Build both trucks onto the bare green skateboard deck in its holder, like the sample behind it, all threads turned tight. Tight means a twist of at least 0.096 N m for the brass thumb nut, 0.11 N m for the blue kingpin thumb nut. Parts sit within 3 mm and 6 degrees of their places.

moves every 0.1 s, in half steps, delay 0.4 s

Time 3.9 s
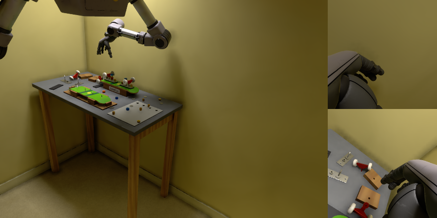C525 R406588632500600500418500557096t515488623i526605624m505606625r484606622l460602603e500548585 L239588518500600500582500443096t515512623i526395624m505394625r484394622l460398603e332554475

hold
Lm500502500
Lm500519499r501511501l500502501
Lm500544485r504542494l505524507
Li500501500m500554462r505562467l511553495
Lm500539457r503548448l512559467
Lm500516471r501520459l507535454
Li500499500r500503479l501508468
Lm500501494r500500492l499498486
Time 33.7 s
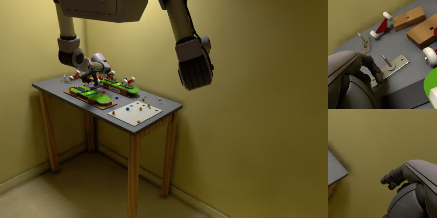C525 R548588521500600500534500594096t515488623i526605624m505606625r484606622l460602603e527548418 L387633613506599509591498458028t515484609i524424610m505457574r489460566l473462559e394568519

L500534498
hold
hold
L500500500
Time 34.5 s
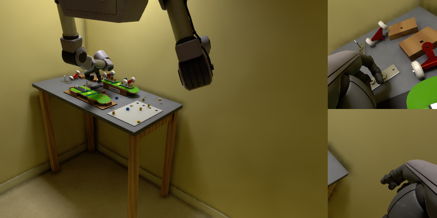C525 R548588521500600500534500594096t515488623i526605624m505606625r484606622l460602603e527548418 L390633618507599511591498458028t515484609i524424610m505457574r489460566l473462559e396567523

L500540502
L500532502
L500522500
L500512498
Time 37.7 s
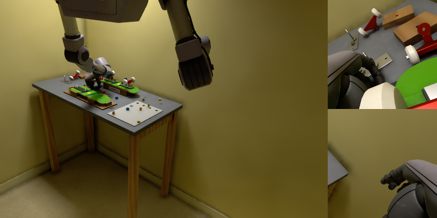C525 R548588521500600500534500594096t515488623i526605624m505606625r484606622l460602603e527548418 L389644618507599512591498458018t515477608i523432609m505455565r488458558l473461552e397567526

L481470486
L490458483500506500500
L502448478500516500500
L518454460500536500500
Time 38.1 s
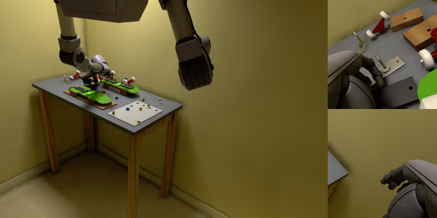C525 R548588521500600500534500594096t515488623i526605624m505606625r484606622l460602603e527548418 L385639614507599512591498458018t515477608i523432609m505455565r488458558l472460552e393568520

L529466441500552500500
L537480424500564500500
L539490422500568498500
L537496424500568498500
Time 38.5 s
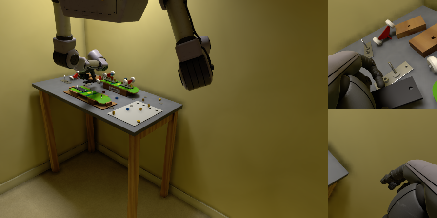C525 R548588521500600500534500594096t515488623i526605624m505606625r484606622l460602603e527548418 L385630609509599511585498447018t515477608i523432609m505455565r488458558l472460552e388569511

L537498422500568500500
L539500422500568500500
L541500422500568498500
L539498424500568498500
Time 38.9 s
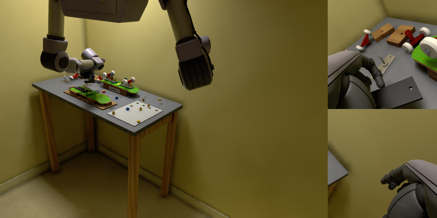C525 R548588521500600500534500594096t515488623i526605624m505606625r484606622l460602603e527548418 L393627594513599505553498415018t515477608i523432609m505455565r488458558l472460552e384567490

L537498424500568498500
L539500424500570498500
L537504426500566498500
L531512441500554498500
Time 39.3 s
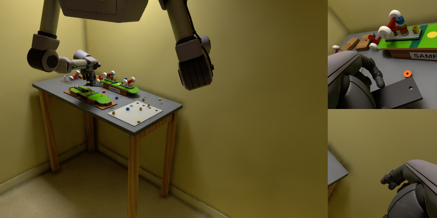C525 R548588521500600500534500594096t515488623i526605624m505606625r484606622l460602603e527548418 L400626580513599500514498401018t515477608i523432609m505455565r488458558l472460552e381563478

L522522456498540498500
L512518477498522498500
hold
hold
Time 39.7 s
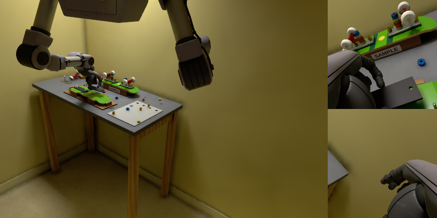C525 R548588521500600500534500594096t515488623i526605624m505606625r484606622l460602603e527548418 L407626564512599495468499405018t515477608i523432609m505455565r488458558l472460552e377558469

hold
L500502502500498500500
L500502502500496498500
L500502502500496498500
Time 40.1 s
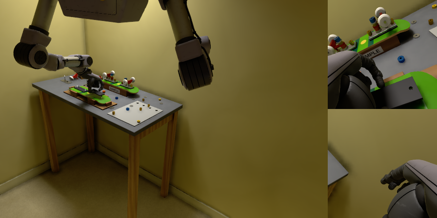C525 R548588521500600500534500594096t515488623i526605624m505606625r484606622l460602603e527548418 L409629560511599492456498410018t515477608i523432609m505455565r488458558l472460552e376557467

L500504502
L500506500
L502506500
L500508500
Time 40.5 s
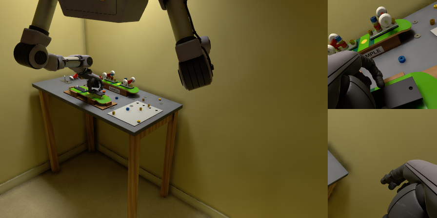C525 R548588521500600500534500594096t515488623i526605624m505606625r484606622l460602603e527548418 L409629560513599492457498410018t515477608i523432609m505455565r488458558l472460552e376557467

L500508500
L500506500
hold
hold
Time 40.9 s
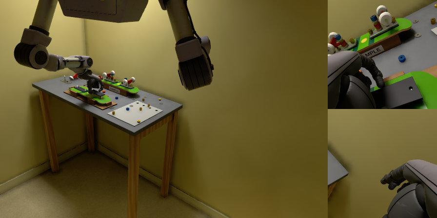C525 R548588521500600500534500594096t515488623i526605624m505606625r484606622l460602603e527548418 L409630560513599492457498410018t515477608i523432609m505455565r488458558l472460552e376558467

hold
hold
L500504500
L500508500
L500510500
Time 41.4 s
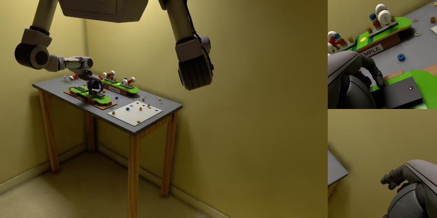C525 R548588521500600500534500594096t515488623i526605624m505606625r484606622l460602603e527548418 L409631560513599492457498410018t515477608i523432609m505455565r488458558l472460552e377558468

L500510500
L500508500
L500508500
L500510500
L500510500
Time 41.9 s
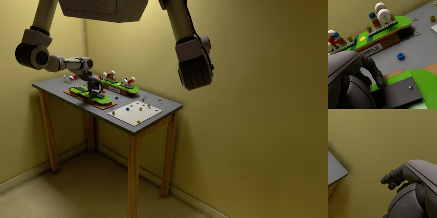C525 R548588521500600500534500594096t515488623i526605624m505606625r484606622l460602603e527548418 L409633560513599492457498410018t515477608i523432609m505455565r488458558l472460552e377558468

hold
hold
Lt501497499i500503499
Lt500499500i500501500
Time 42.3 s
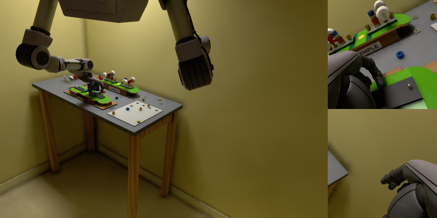C525 R548588521500600500534500594096t515488623i526605624m505606625r484606622l460602603e527548418 L409634560513599492457498409018t515477608i523432609m505455565r488458558l472460552e377558468

Lt500501500i500499500
hold
Lt500502500i500498500
hold
Lt500503500i500496500m500500501r500500501l500501501
Lt500503500i500495500m500501505r500501504l500501504
Lm500501507r500501505l500501505
Lm500500506r500501505l500501504
L500496500m500500504r500501504l500501503
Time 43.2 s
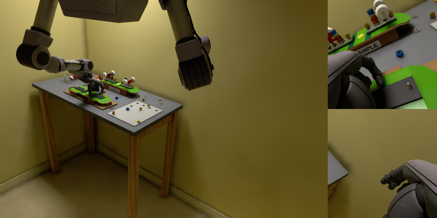C525 R548588521500600500534500594096t515488623i526605624m505606625r484606622l460602603e527548418 L409635560513599492457498410021t515479608i523430610m505455565r488458558l472460552e377559469

L500472500500498500500l500501502
L498450504498494500500r500500502
L490452525500474502500m500500501l500500501
L483468550500452504500
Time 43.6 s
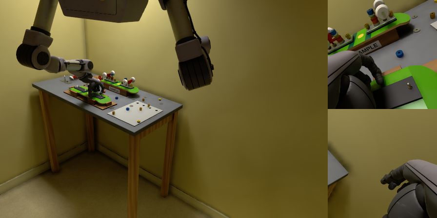C525 R548588521500600500534500594096t515488623i526605624m505606625r484606622l460602603e527548418 L410635561513599492457498409026t515482608i523425610m505456573r489460564l473462558e377559469

L478486564502438504500
L476496566503432506500
L474502569501430508500
L478502568501432506500
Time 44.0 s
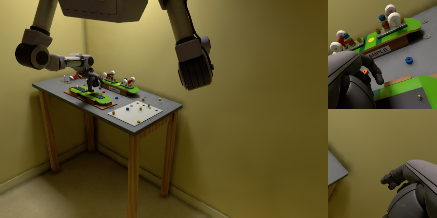C525 R548588521500600500534500594096t515488623i526605624m505606625r484606622l460602603e527548418 L408627564513599494469498405026t515482608i523425610m505457574r489460566l473462559e377558467

L478500564501438506500
L481500554501446506500
L489500533500466504500
hold
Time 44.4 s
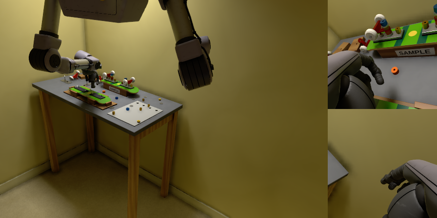C525 R548588521500600500534500594096t515488623i526605624m505606625r484606622l460602603e527548418 L403626577511599499515498401026t515482608i523425610m505457574r489460566l473462560e386562473

L498502500
hold
hold
hold
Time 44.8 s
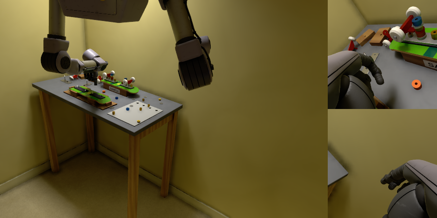C525 R548588521500600500534500594096t515488623i526605624m505606625r484606622l460602603e527548418 L400626587508600503545499411026t515482608i523425610m505456574r489460566l473462560e392566484

B501504500
B504516501
L498500502 B508532501
B511543501
B512545501
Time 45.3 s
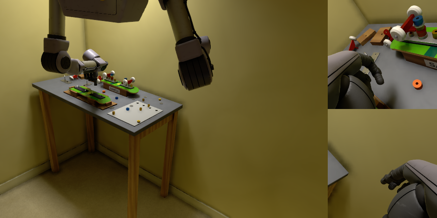C525 R548588521500600500534500594096t515488623i526605624m505606625r484606622l460602603e527548418 L400626587508600503545499411026t515482608i523425610m505456574r489460566l473462560e391566484

B509535501
B505519501
hold
hold
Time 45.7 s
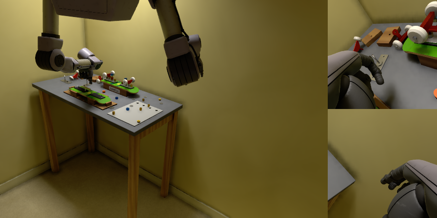C525 R534588530500600500534500594096t515488623i526605624m505606625r484606622l460602603e514548427 L386626596507600503545499411026t515482608i523425610m505456574r489460566l473462560e379566493

hold
hold
hold
L495504514500486502500
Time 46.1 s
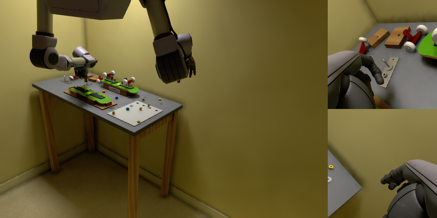C525 R530588533500600500534500594096t515488623i526605624m505606625r484606622l460602603e510548430 L382626598508600503545499411026t515482608i523425610m505456574r489460566l473462560e374566496

L489508531498470502500
L484512550498454504500
L479514556498444504500
L479516562496438504500
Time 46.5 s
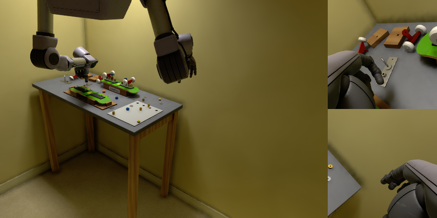C525 R531588533500600500534500594096t515488623i526605624m505606625r484606622l460602603e510548430 L382626599507600503548499412026t515482608i523425610m505456574r489460566l473462560e375566496

L479516562496440504500
L479516562496440504500
L477516560494442505500
L480512552494450505500
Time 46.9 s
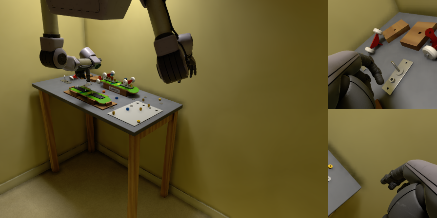C525 R531588533500600500534500594096t515488623i526605624m505606625r484606622l460602603e510548430 L378629610504600503576499435026t515482608i523425610m505456574r489460566l473462560e379569512

L485508539496462502500
L494506521498478500500
hold
hold
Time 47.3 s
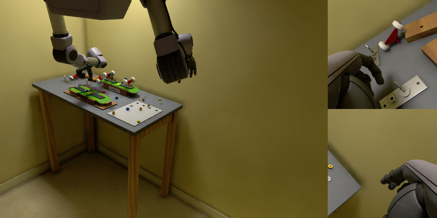C525 R531588533500600500534500594096t515488623i526605624m505606625r484606622l460602603e510548430 L373632622500600501595500470026t515482608i523425610m505456574r489460566l473462560e384567535

hold
hold
L500520498
L500540498500502502500
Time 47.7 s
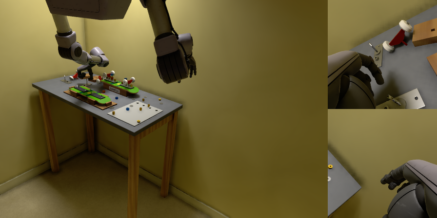C525 R531588533500600500534500594096t515488623i526605624m505606625r484606622l460602603e510548430 L373633624500600500598500480026t515482608i523425610m505456574r489460566l473462560e385566541

L500546498
L502538500
L500528502
L500524500
hold
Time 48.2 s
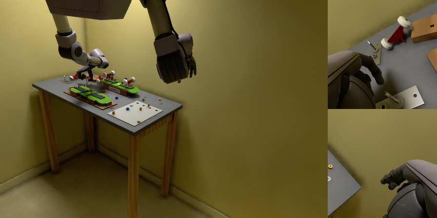C525 R531588533500600500534500594096t515488623i526605624m505606625r484606622l460602603e510548430 L373637624500600500598500479026t515482608i523425610m505456574r489460566l473462560e385565541

L500504500
hold
hold
L500500500t501496500i500503500
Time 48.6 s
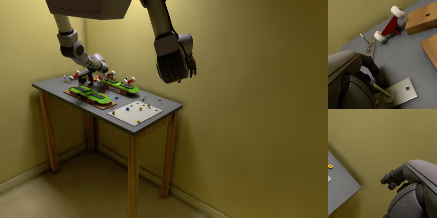C525 R531588533500600500534500594096t515488623i526605624m505606625r484606622l460602603e510548430 L373644624499600500598501479026t515482608i523425610m505456574r489460566l473462560e386564544

Lt501494500i500505500
hold
Li500505500
Li500505500
Lt500499500i500505500
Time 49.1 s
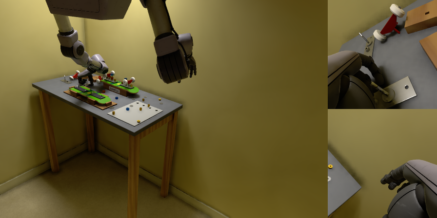C525 R531588533500600500534500594096t515488623i526605624m505606625r484606622l460602603e510548430 L373644624499600500598501479025t515481608i523426610m505456574r489460566l473462560e386564544

Lt500498500i500505500
Lt500501500i500501500
L500502500t500498499i500502498m500500499r500500499l500500499
Lt500497499i500503498m500500497r500500497l500500497
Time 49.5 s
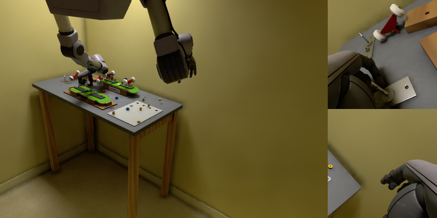C525 R531588533500600500534500594096t515488623i526605624m505606625r484606622l460602603e510548430 L373644624499600500598501479016t516476608i523433610m505456574r489460566l473462560e386564544

L500502500t500495499i500504499
Li499505499m500500497r500500497l500500498
Lt500495499i499506498m500500497r500500497l500500498
Lt501494498i500507497m500500497r500500497l500500498
hold
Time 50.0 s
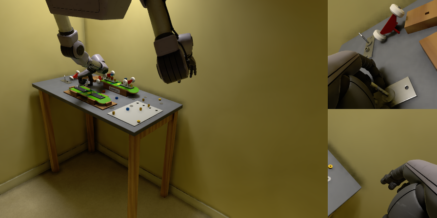C525 R531588533500600500534500594096t515488623i526605624m505606625r484606622l460602603e510548430 L373644624499600500598501479015t516475608i523434609m505456572r489460564l473462558e386564544

Lt501493498m500500497r500499497l500499498
hold
Lm500500497r500499497l500499498
hold
Lm500499498r500499498l500499498
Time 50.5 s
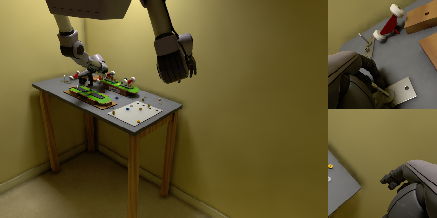C525 R531588533500600500534500594096t515488623i526605624m505606625r484606622l460602603e510548430 L373644624499600500598501479015t515475608i523435610m505456568r489460560l473462555e386564544

hold
L500496500
L500490498
L502476496500504500500
L501460490500512500500
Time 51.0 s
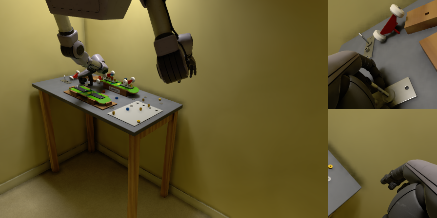C525 R531588533500600500534500594096t515488623i526605624m505606625r484606622l460602603e510548430 L373644624499600500598501479015t515475608i523435610m505456564r488458556l472461552e386564544

L504452478500528500500
L507458461500546500500
L508468449500560500500
L509476443500566500500
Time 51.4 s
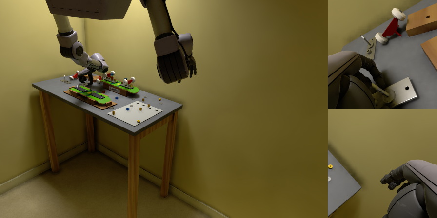C525 R531588533500600500534500594096t515488623i526605624m505606625r484606622l460602603e510548430 L373639623499600500597501475015t515475609i523435610m505455564r488458556l472460551e385566540

L509480445502568500500
L509482445502568500500
L509484443500568500500
L509484445500566500500
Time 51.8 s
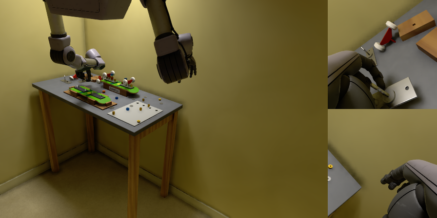C525 R531588533500600500534500594096t515488623i526605624m505606625r484606622l460602603e511548430 L374632614499600500581501441015t515475609i523435610m505455564r488458556l472460551e379569520

L509484445500566500500
L507484445500566498500
L509482447500568498500
L509482445500566500500
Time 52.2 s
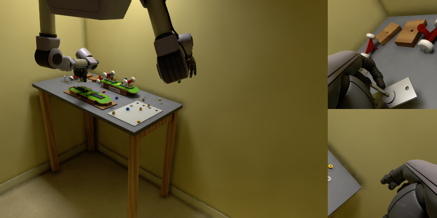C525 R531588533500600500534500594096t515488623i526605624m505606625r484606622l460602603e511548430 L376629603499600501544501410015t515475609i523435610m505455564r488458556l472460551e371567501

L509486445500566500500
L509492443498568498500
L506508453498558498500
L505526467498542498500
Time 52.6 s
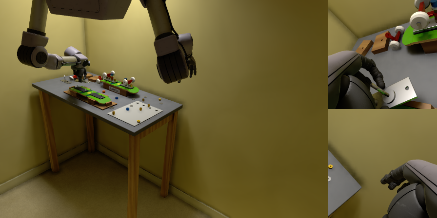C525 R531588533500600500534500594096t515488623i526605624m505606625r484606622l460602603e511548430 L378625593500600501505501400015t515475609i523435610m505455564r488458556l472460551e364564491

L502532482498524498500
hold
L498506498500502500500
L500502500
